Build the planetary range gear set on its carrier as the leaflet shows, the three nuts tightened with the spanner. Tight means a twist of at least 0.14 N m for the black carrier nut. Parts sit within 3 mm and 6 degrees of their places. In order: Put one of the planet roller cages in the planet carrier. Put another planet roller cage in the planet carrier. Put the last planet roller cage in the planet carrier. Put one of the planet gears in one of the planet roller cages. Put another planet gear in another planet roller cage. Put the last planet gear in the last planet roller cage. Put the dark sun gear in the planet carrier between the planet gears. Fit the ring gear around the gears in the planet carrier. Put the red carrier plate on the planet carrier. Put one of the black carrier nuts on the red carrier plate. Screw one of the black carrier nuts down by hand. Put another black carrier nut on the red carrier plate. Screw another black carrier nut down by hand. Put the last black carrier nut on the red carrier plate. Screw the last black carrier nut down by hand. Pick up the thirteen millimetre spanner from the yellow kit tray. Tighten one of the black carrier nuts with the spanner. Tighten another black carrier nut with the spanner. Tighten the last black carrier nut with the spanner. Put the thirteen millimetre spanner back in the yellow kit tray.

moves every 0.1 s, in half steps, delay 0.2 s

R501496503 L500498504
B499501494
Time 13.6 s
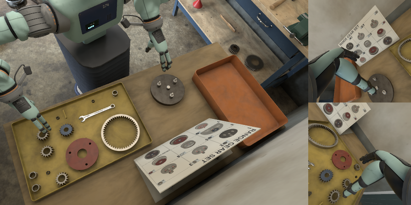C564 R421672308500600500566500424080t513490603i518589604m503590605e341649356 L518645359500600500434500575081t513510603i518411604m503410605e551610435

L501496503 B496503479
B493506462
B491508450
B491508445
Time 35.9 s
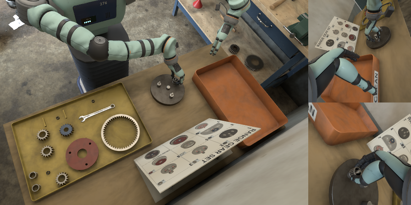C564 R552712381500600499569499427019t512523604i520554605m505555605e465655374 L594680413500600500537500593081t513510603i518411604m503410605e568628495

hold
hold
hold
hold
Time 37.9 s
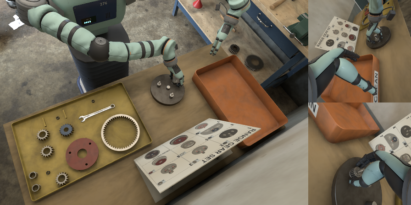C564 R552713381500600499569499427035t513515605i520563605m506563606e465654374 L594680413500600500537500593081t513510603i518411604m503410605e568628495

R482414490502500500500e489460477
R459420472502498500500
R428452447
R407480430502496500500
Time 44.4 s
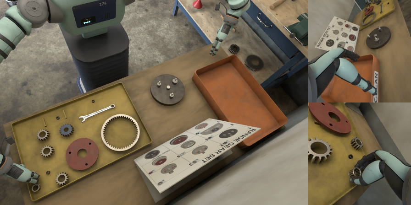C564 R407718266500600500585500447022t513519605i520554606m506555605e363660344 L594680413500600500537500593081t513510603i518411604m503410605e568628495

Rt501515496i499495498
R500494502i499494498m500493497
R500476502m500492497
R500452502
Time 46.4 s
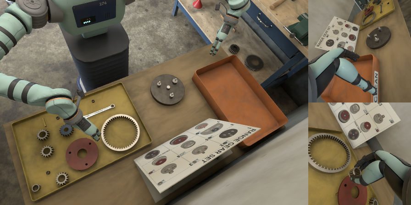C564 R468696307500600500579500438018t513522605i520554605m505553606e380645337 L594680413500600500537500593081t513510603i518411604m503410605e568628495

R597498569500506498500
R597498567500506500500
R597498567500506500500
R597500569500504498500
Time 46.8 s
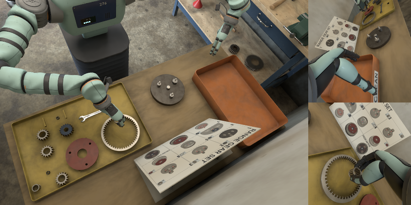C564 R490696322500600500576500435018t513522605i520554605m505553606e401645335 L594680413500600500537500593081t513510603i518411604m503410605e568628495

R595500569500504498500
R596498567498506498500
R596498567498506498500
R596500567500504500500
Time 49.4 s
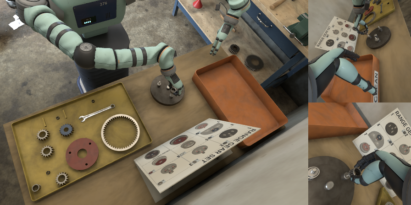C564 R546701359500600499569500427018t513522605i520553605m505553605e456649361 L594680413500600500537500593081t513510603i518411604m503410605e567628495

R498526500
R498526502
R498522502
R496518501
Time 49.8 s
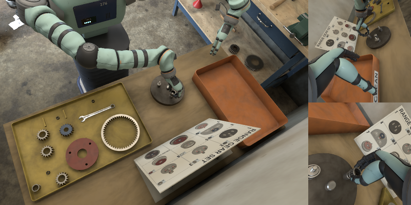C564 R547707359499600498569499427018t513522605i520553605m506553605e458652362 L595680413500600500537500593081t513510603i518411604m503410605e567628495

R496516501
R498516502
R498516502
R496510501
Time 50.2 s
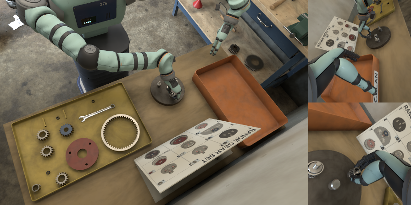C564 R547712359499600498569499427019t513522605i520553605m506553605e458655363 L594680413500600500537500593081t513510603i518411604m503410605e567628495

R496502501
hold
hold
R498482502
R498464502
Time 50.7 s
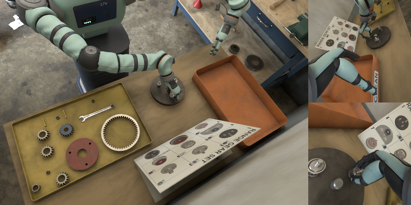C564 R547714359499600498569499427018t512522605i520553605m506553605e458656363 L595680413500600500537500593081t513510603i518411604m503410605e567628495

R496452501
R496450501
R496458501
R498470502
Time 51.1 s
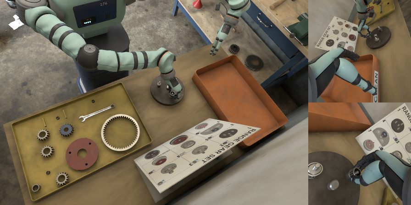C564 R547706359499600497569499427018t512522605i520553605m506553605e457651362 L594680413500600500537500593081t513510603i518411604m503410605e567628495

R498482502
Rt502517495
hold
hold
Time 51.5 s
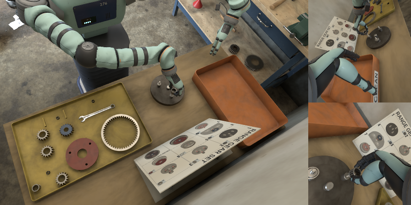C564 R547701359499600498569499427018t512522605i520553605m506553605e457649362 L595680413500600500537500593081t513510603i518411604m503410605e567628495

R496506499501500496500
R494518499501500494500
R494524501e500512500
R496526501e503512505
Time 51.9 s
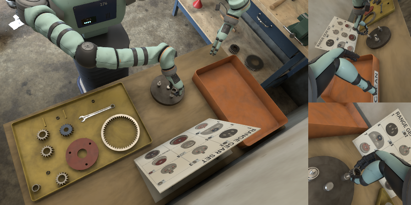C564 R547703359501600498569498427019t513522605i520553605m506553605e456651361 L594680413500600500537500593081t513510603i518411604m503410605e567628495

R498524502
R498520502
R496516501
R496516501
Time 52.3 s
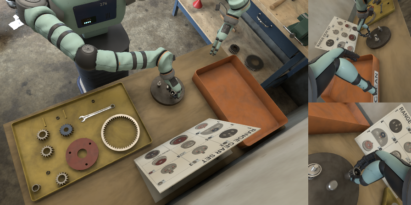C564 R547709359501600498569498427019t513522605i520553605m506553605e457653361 L594680413500600500537500593081t513510603i518411604m503410605e567628495

R498516502
R498514500
R496506499
hold
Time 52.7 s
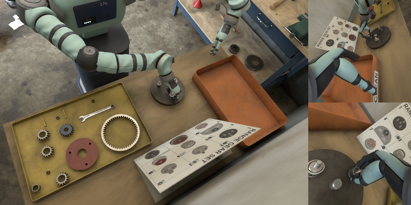C564 R547713359501600498569498427019t513522605i520553605m506553605e457656362 L594680413500600500537500593081t513510603i518411604m503410605e567628495

hold
Rt500513496i499495498m500493497
Rt500505499i500498499m500498499
Rt500499500i500501500m500501500
Rt500499500i500501500m500501500
Rt500499500i500502500m500502500
Rt500498500i500503500m500502500
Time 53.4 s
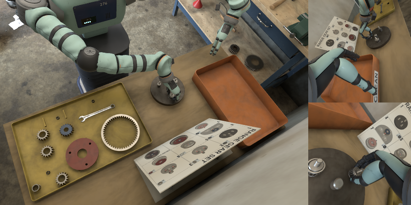C564 R547714359501600498569498427022t514519605i520555605m506554605e457656362 L594680413500600500537500593081t513510603i518411604m503410605e568628495

Rt500495500i500507500m500507500
Rt500494500i500507500m500508500
Rt499497500
Rt499500500
hold
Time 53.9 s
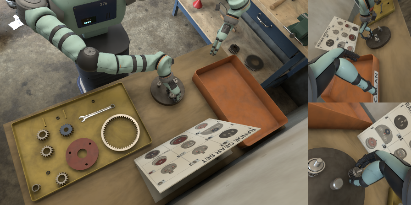C564 R547714359501600498569498427034t513515605i520562605m506561605e457656362 L594680413500600500537500593081t513510603i518411604m503410605e567628495

hold
R498492502
R498474502
R494454501
R487426493502500500500
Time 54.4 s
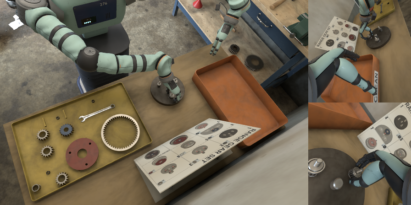C564 R547713359501600498569498427035t513515605i520563605m506563605e457655362 L594680413500600500537500593081t513510603i518411604m503410605e567628495

R475410484504502501500
R445434461504504501500e456456457
R418470438502504502500
R403488429502504502500
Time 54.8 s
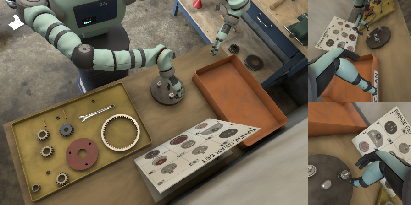C564 R543698356501600500568499427035t513515605i520563605m506563605e450646355 L595680413500600500537501593081t513510603i518411604m503410605e567628495

R400496426502506500500
R402500426500506500500
R403500429500506502500
R401498428502506502500
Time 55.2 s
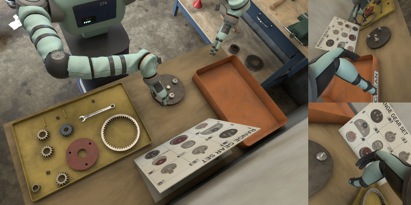C564 R523696340501600500565499424035t513515605i520563605m506563605e430644342 L594680413500600500537500593081t513510603i518411604m503410605e568628495

R402498426502506502500
R402500426500506502500
R402500426500506500500
R402500426500506500500
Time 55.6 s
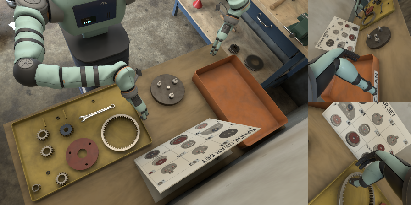C564 R502696324501600500562500422035t513515605i520563605m506563605e409644335 L594680413500600500537501593081t513510603i518411604m503410605e568628495

R401500428502506502500e418496500
R401500428502506502500e423494505
R403498429
R403498429500506500500
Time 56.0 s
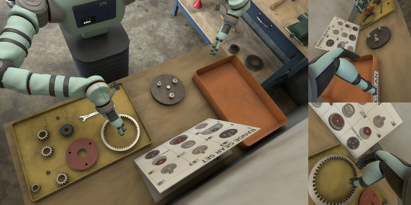C564 R480696308500600500559500419035t513515605i520563605m506563605e390644335 L594680413500600500537500593081t513510603i518411604m503410605e568628495

R403500429500506500500
R403500429500506500500
R403502429500506500500
R405500429498506500500
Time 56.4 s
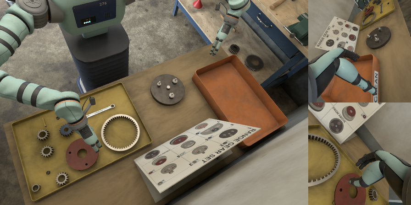C564 R460697292501600501555500417035t513515605i520563605m506563605e375644338 L594680413500600500537500593081t513510603i518411604m503410605e568628495

R406500427498506502500
R403500429500506502500
R403500429500506500500
R407500430e496508501
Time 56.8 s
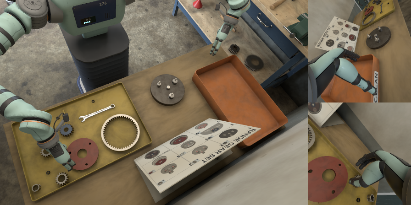C564 R439698275500600501552500414035t513515605i520563605m506563605e367646341 L594680413500600500537500593081t513510603i518411604m503410605e568628495

R412500435498504500500e505508495
R425502444498506502500
R438506457
R463514475
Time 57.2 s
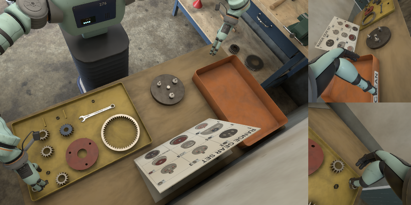C564 R419698260501600501549500413035t513515605i520563605m506563605e367648341 L594680413500600500537500593081t513510603i518411604m503410605e568628495

R484518490498502500500
R496514499
hold
hold
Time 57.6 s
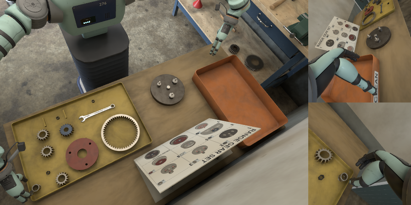C564 R412702254501600500547500412035t513515605i520563605m506563605e368651341 L594680413500600500537500593081t513510603i518411604m503410605e568628495

hold
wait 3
R501496504
hold
hold
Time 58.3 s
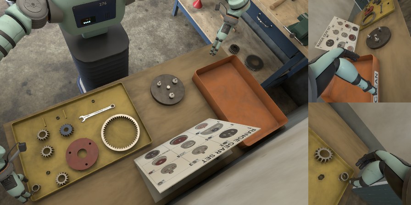C564 R412702255501600500547500412035t513515605i520563605m506563605e368651341 L594680413500600500537500593081t513510603i518411604m503410605e568628495

hold
R500518500
R500540500
R498554502502500502500
